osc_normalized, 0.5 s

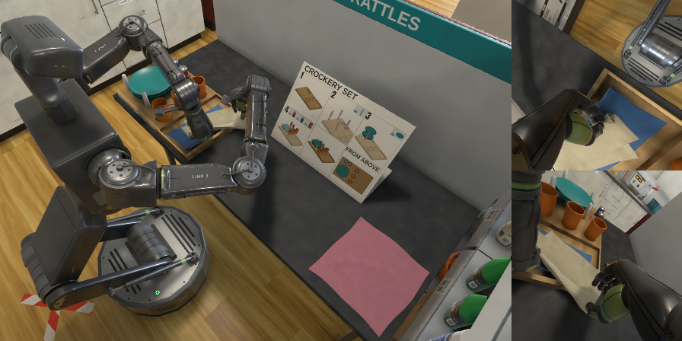R 529 -64 888, -1 0 -100, 22 98 0, 32, tips 15 23 124, 21 70 125, 4 70 126, -13 70 122, -27 73 109. L 371 2 844, 23 56 -80, 11 80 59, 0, tips 16 -42 122, 23 -55 124, 6 -56 123, -10 -40 62, -21 -40 56. Base. Camera 18 -760 1753, 37 44 -82, 76 -65 0

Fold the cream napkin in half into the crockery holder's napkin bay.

[0.000, 0.000, 0.000, 0.000, 0.000, 0.000, 0.34, 0.000, 0.000, 0.000, 0.000, 0.000, 0.000, 0.000, 0.000, 0.000, 0.000, 0.000, 0.000, 0.000, 0.000, 0.000, 0.001, 0.000, -0.002, 0.034, -0.008, 0.000, 0.94, -0.008, 0.034, 0.010, 0.000, -0.010, 0.005, -0.003, -0.010, 0.007, 0.001, -0.006, 0.001, -0.006, -0.003, 0.003, 0.000, 0.000, 0.000]
